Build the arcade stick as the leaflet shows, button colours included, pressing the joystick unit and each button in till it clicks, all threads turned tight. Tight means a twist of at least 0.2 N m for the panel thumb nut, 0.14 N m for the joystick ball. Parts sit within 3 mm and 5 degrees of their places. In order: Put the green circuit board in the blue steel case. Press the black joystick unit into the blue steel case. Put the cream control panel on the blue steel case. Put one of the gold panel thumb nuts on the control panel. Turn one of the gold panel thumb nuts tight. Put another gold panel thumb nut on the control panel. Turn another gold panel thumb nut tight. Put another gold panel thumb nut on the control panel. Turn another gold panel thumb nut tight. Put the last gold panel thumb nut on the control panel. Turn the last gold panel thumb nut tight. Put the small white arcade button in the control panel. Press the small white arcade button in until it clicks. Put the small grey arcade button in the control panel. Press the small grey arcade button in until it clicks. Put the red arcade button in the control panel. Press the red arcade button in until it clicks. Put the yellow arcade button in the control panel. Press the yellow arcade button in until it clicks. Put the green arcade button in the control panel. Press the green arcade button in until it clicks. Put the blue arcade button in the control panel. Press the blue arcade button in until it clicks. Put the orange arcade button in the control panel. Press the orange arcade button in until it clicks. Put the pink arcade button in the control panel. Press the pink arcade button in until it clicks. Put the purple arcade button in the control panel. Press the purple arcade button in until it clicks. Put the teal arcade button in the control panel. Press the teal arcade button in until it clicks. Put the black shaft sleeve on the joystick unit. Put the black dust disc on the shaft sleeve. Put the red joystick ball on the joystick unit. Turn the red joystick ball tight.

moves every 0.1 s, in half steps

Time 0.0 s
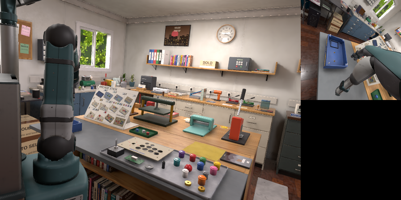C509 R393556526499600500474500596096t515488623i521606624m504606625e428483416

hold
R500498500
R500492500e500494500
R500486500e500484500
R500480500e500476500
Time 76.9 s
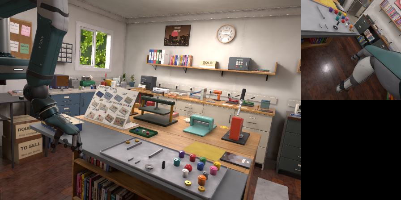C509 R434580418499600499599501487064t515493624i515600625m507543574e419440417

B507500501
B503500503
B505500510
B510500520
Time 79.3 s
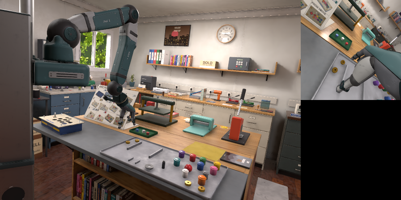C509 R476580518501600499565500576064t515493624i515600625m507543574e470440503

B518501532
R501500498 B512501522
B507501515
B503501508
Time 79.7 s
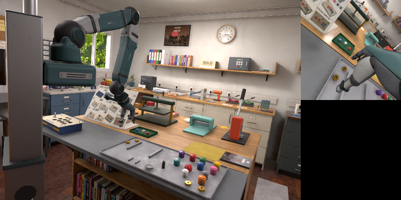C509 R476580524501600499561500579064t515493624i515600625m507543574e470440510

hold
hold
Rt500502500i500501500 B500500500
R502498494500502500500t500513500i500490500
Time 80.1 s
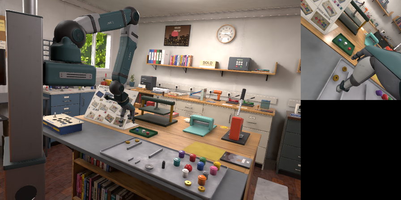C509 R476580524501600499561500579062t516495624i515600626m507543574e470440511

R505500491500504500500
R507522483502508501500t500512500i500491499
R508544480502510501500t500512500i500491499
R507554483t500513500i500489500
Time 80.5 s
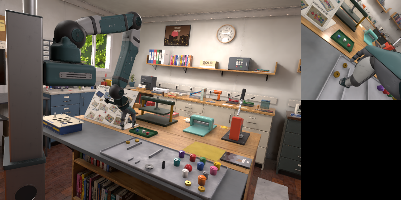C509 R477586521500600500565500576038t516511624i515586625m507543574e474446511

R503552490500504500500t500512500i500487500
R501544496t500499500i500499500
R501534498t500508499i501490499m500500499
R502518501500500500500t500501500i500495500m500500501
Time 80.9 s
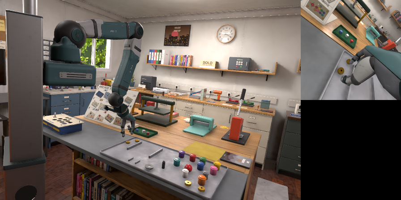C509 R478595520500600500566500575025t515519624i516575625m507543573e476456513

Rt500503500i500495500
Rt500508499i500492499m499500500
R499500498t501523494i502479494m500500497
R500502500t500505499i500495499m500501500
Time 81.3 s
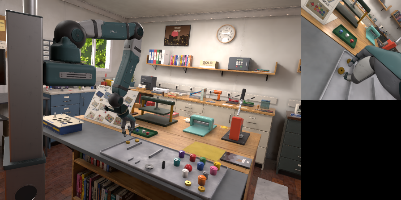C509 R478595520500600500566500575003t516533622i517560622m506543572e476457513

R502510507t499493502i499508502
R504520514500498500500t499486503
R505526512
R503526505
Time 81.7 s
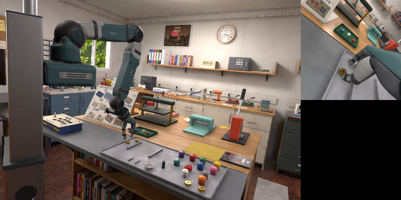C509 R479599522500600500565500576022t515521624i515572626m506544574e476460514

R500526500
R500526500t500507500i500494500
R500526500t500506500
R500524500i500494500
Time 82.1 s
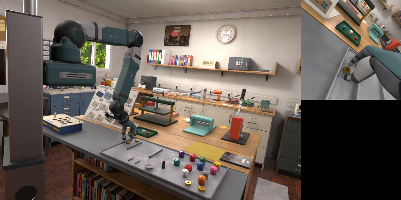C509 R479604522500600500565500576016t515525624i515569626m506544574e477466515

R500514500t500504500i500494500
R500504500t500504500i500494500
Rt500504500i500493500
Rt500502500i500495499
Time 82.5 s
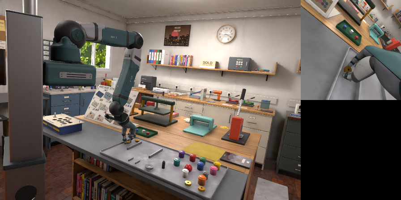C509 R479606522500600500565500576011t515528625i515564626m506544574e477468515

Rt501508498i502490497m500499498
Rt502514496i503485495m500500497
Rt502516495i503485494
Rt501518495i502483495m500500497
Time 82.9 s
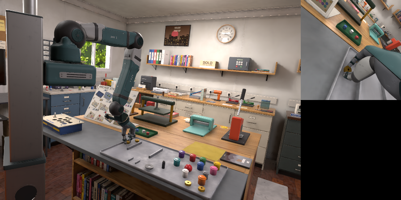C509 R478606522500600500565500576009t515529624i516562626m507544572e477468515

Rt502517495m500500497
Ri502484495m500500497
R500498500m500500497
R500482500
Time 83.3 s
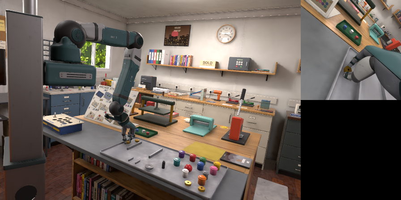C509 R478606522500600500565500576009t515529624i515562626m507544568e477468515

R500458500m500500497
R495434503500498500500
R485420508500494500500m500500497
R460428523500486500500
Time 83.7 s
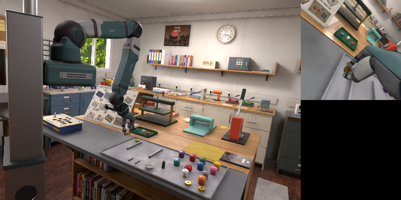C509 R477593523500600500564500577009t515529624i515562626m507544565e474455514

R432446538500476500500
R415470548500470500500m500501498
R407486553500466500500
R404494555499466502500
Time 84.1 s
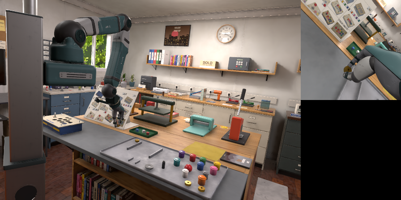C509 R458585533501600500543500590009t515529624i515562626m507545563e459446521

R402496554499466502500
R400496554499468502500
R400496556502468501500
R400496556502468501500
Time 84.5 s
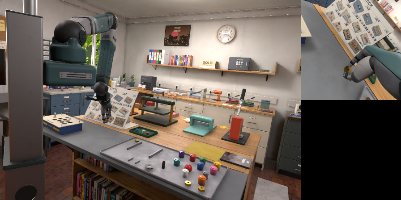C509 R438584545501600500520500598009t515529624i515562626m507545562e441445527

R400496556499470502500
R400494554499472502500
R402494554502474501500
R400494554502474501500
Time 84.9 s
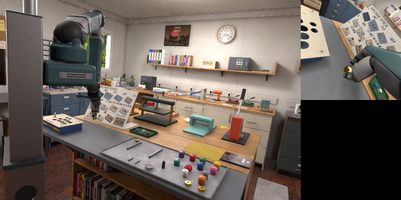C509 R420583555500600500502500600009t515529624i515562626m507545562e424443529

R400494554499476502500
R401494552499478502500
R403494552502478501500
R403494552502480501500
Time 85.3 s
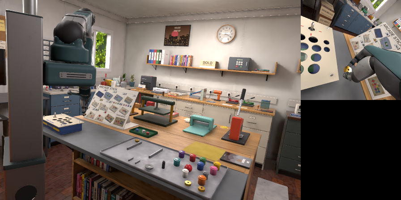C509 R397582568500600500482500598009t515529624i515562626m507545562e410442528

R403494550500482500500
R401494552500482500500
R403494550502484501500
R403494550502484501500
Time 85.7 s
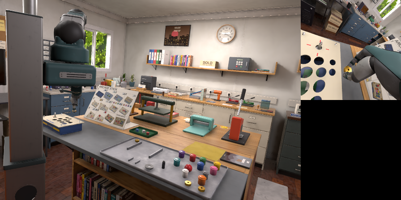C509 R377581579500600500469500595009t515529624i515562626m507545562e399445526

R403494550500486500500
R406496549500488500500
R411500546502488501500
R428508539502490501500
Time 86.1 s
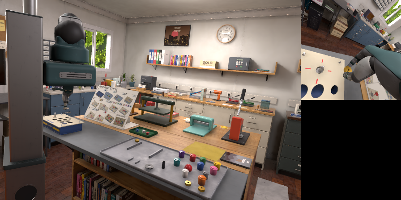C509 R357581590500600500460500592009t515529624i515562626m507545562e390451525

R446520528502494501500
R466532517
R483536507502498501500
R493524502
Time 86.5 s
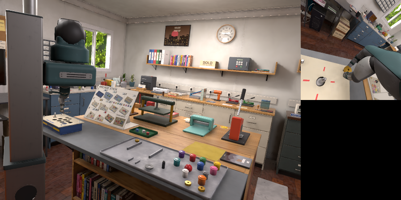C509 R351588593500600500458500591009t515529624i515562626m507545562e387460526

Rt504517495
hold
hold
hold
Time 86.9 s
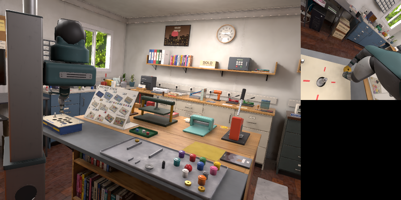C509 R351588593500600500458500591009t516529624i515562626m507545562e386461526

R498504506
R497508511
R500512508
R501514502
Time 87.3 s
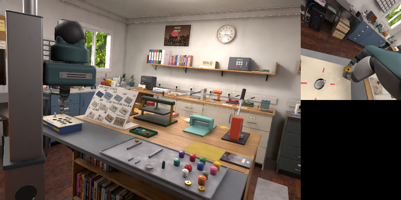C509 R351590595500600500458500591009t516529624i515562626m507545562e386463527

hold
hold
hold
R500504500t502527490i505475489m500500501
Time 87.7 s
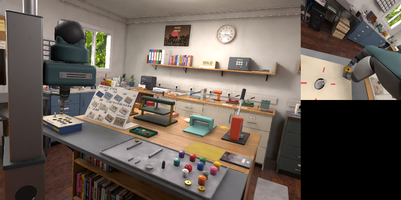C509 R351591595500600501458500591009t516529624i515562626m507545562e386464527

R500508500t502525491i504476490
Rt500509498i501492498
R501502498t500498500i500502500m500500499
Rt500496500i500504500m500500499
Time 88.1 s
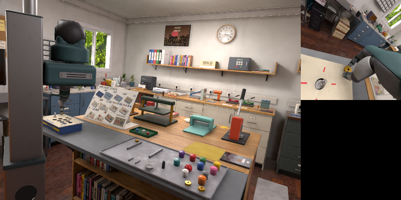C509 R351592595500600501458499591011t516528624i515563626m507545563e386465527

Rt501495500i500505500
Rt500494500i500508500m500498503
Rt499498500i500505500m500499507
Rt499500500m499499509
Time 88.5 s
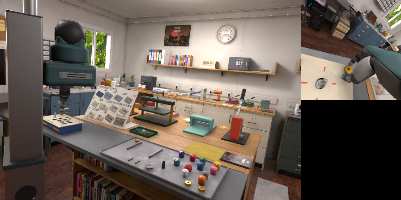C509 R351592595500600500458500591019t516523624i515570626m507543567e386465527

Ri500499500m499499507
Rm500500505
hold
R500504500
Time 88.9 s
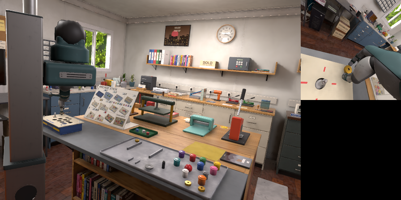C509 R351592595500600500458500591018t516524624i515570626m507543573e386465527

R500510500m500500501
R500508500
hold
hold
R486496490500498500500t500501500
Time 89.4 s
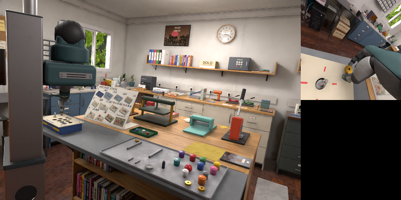C509 R350593595500600500458500591018t515524624i515569626m507543574e386466527

R475488478500494500500
R488486471t500501500
R509494471
R518498497500504500500
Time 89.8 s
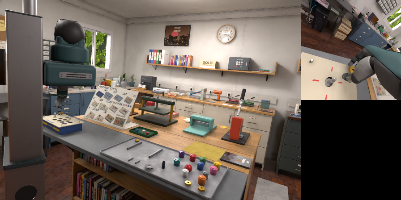C509 R349591589500600501455500589017t515525624i515569626m507543574e384462526

R521500521500506500500
R530500517500506500500i499499499
R538502507500506500500
R519502529t500499500
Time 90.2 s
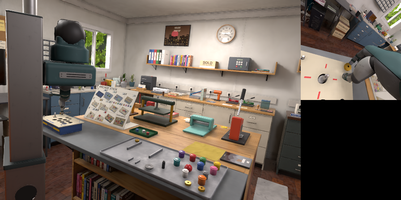C509 R353591592500600501459499591019t515525624i515574626m507543574e387462527

R488500553498502499500i500493499
R476498532498498499500i500497500
R478500491500496500500i500499500
R469498486502494501500t503505500i500501500
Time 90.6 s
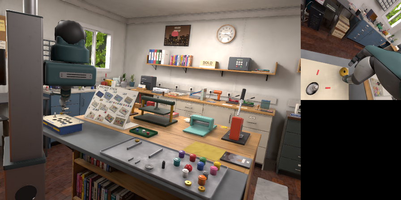C509 R350591597500600499458501591021t512520625i515568625m507543574e387466527

R464498493502494501500
R488500471t505508499
R516500446t504510499
R526498468500502500500t501504499
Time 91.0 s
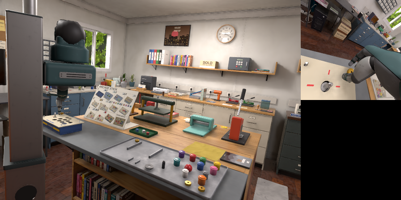C509 R348591591500600500456500590016t516526624i515569625m507543574e385463526

R524498509500504500500t499499500
R531502516498506499500
R538502507498508499500i499497500
R517500528
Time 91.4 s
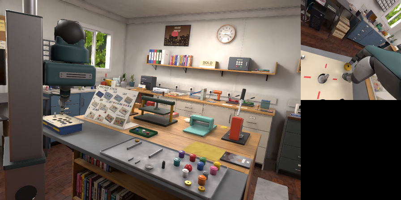C509 R353591593500600500459500591019t515525624i515574626m507543574e387462527

R488500553500502500500i500493499
R476500530500498500500i500497499
R476502491500496500500i500499500
R469498486502494501500i500501500
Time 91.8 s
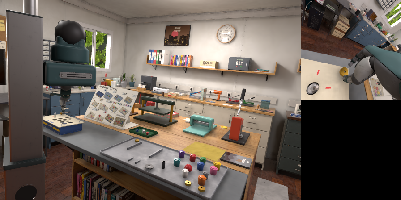C509 R350591597500600499459501591020t511521624i515568625m507543574e387466527

R464498493502494501500t505505500
R488500471t506507500
R516500448t505509499
R526498470500502500500t502504499
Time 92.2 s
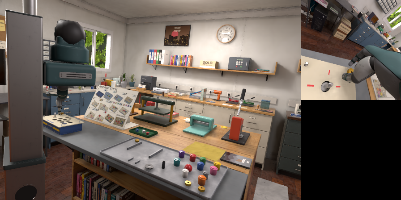C509 R348592591500600500456500590016t516525625i515569625m507543574e385463526

R525498507500504500500t499500500
R531502514500506500500t498498500
R538502507500506500500
R517500528i499495499
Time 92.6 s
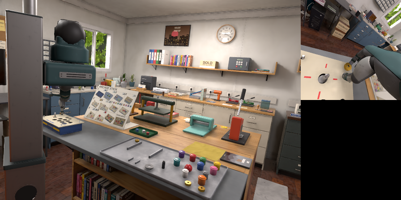C509 R353591592500600501459499591019t515525624i515574626m507543574e387462527

R488500553i500493499
R476500530i500497500
R478500491500496500500i500500501
R469498486500494500500t503504500i500501500
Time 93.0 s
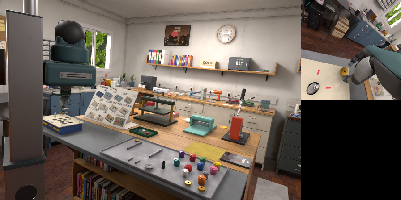C509 R351592597500600500458500591020t511521624i515569625m507543574e387466527

R464498493500494500500t505505500
R488498471t506507500
R516500448t504509499
R526500468500502500500t501504499
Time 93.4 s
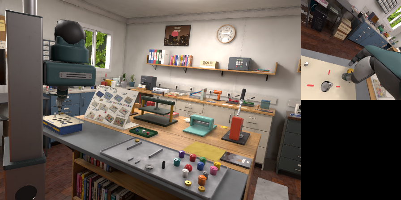C509 R348592591500600500456500590016t516525624i515569625m507543574e385463526

R525498507500504500500t499500500
R531502516500506500500t499498500
R538502507500506500500t499498500
R517500528i500495500
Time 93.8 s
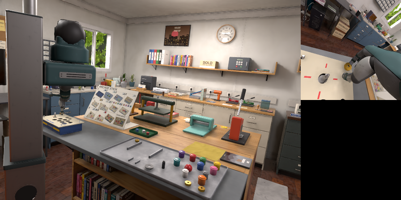C509 R353591592500600500459499591019t516525624i515574626m507543574e387463527

R488500553i500493499
R476500532i500497500
R478500491500496500500
R469498486502494501500i500501500
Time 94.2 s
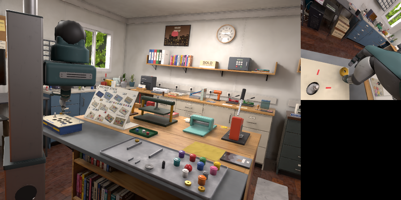C509 R351592598500600500459500591020t512520624i515568625m507543574e387466527

R464498493502494501500t504505500
R488498471t505507500
R516500446t504509499
R526500468500502500500t501504500
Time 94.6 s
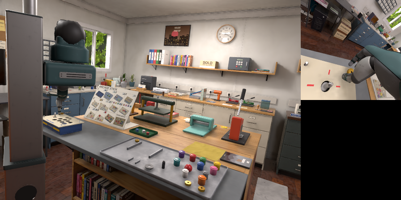C509 R348592591500600500456500590016t516525624i515569625m507543574e385463526

R525498507500504500500t499500500
R531502516498506499500t499498500
R537502509498508499500t499498500i499497500
R516500530i499495500
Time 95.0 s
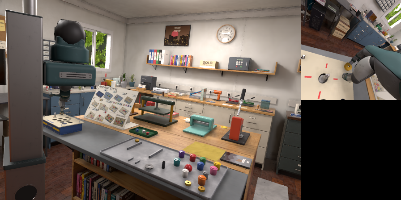C509 R353592592500600500459500591019t516525624i515574626m507543574e387463527

R488500553i500493499
R476500530500498500500
R478500491500496500500i500499500
R469498486502494501500t502504500i500501500
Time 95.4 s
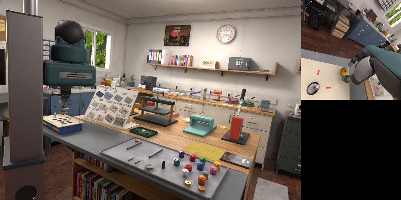C509 R351592598500600499459501591020t512520624i515568625m507543574e387466527

R464498493502494501500t504505500
R488498471t505508499
R516500446t505509499
R526500468500502500500t502504499
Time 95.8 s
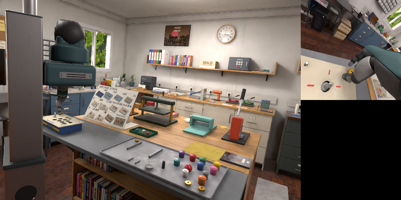C509 R348592591500600500456500590015t516525624i515569625m507543574e384464526

R525498507500504500500t500499500
R531502516500506500500t498498500
R537502509500506500500
R519500529498504499500i499495500
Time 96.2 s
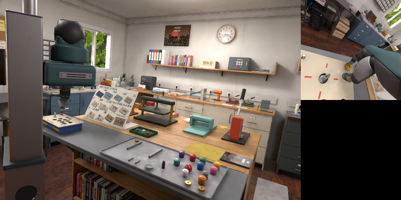C509 R353592592500600501459499591019t515525624i515574626m507543574e387463527

R488500553i500493499
R476500532500498500500i500497500
R478500491500496500500
R469498484502494501500t503504500i500501500
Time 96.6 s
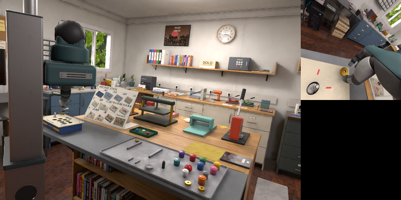C509 R350592597500600499458501591020t511521624i515569625m507543574e387467527

R464498495502494501500t505505500
R480498490t506507500
R501500475t504509499
R522500484500502500500
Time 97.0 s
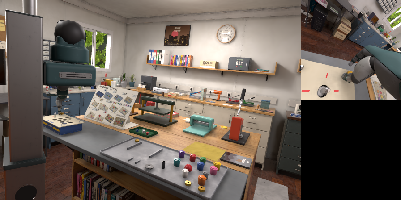C509 R346592595500600500456500590018t516523625i515569625m507543574e384466526

R529498500500506500500t499500500
R520500508
R507500504
hold
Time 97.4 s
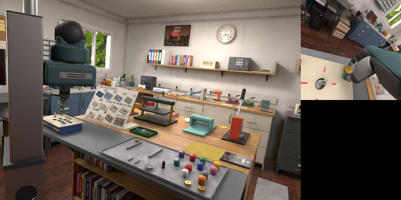C509 R350592595500600500458500591016t516525624i515569625m507543574e386465527

Rt499499500
hold
hold
R486500492500498500500
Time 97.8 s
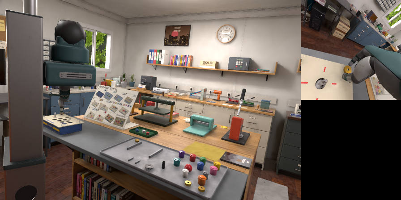C509 R351592594500600500458500591017t515525624i515569625m507543574e386465527

R477498480500494500500
R488498471
R508500473
R518498497500502500500
